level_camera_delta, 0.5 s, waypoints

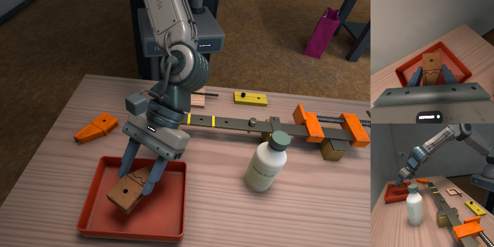R -72 393 207, -38 73 -57, -83 0 56, 50. Camera 475, 4 74 67, 100 -5 0

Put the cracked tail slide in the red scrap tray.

R500507494499503501494
